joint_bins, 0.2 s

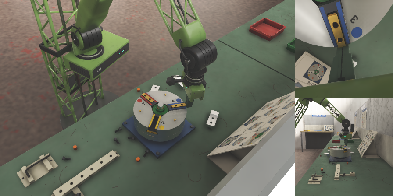R joints 16 30 104 0 46 119, 777 -210 100, 0 0 -100, -71 71 0, 0. Torso joints 567. Base. Camera 999 -867 838, -37 59 -72, 84 55 2

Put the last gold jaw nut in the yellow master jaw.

126 126 125 128 133 129 0 128 128 128 128
